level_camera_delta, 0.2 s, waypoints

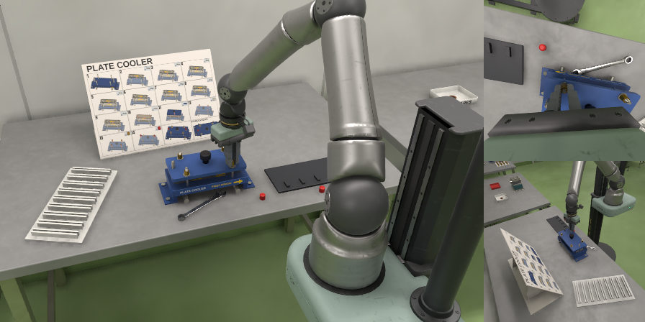R -16 748 1079, 0 100 0, -82 0 -57, 12. Camera 856, 1 57 82, 100 -2 0

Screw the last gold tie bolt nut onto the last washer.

R500500500500556500488
